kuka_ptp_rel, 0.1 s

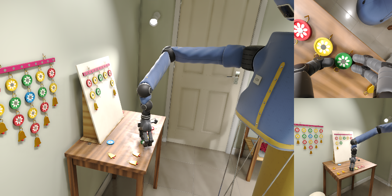R joints 85 46 -113 108 -66 -11 44, 669 -274 4, 0 0 -100, -28 96 0, 47, tips 0 -36 159, 15 34 160, -15 34 161. Torso joints 762. Base. Camera 770 806 720, -9 -93 -35, -100 7 6

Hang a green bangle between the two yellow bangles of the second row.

GRIP(42.9)
SET_thumb({thumb_x 0.0, thumb_y 3.6, thumb_z -0.1})
SET_index({index_x 0.0, index_y -4.2, index_z 0.0})
SET_middle({middle_x 0.0, middle_y -3.2, middle_z 0.0})
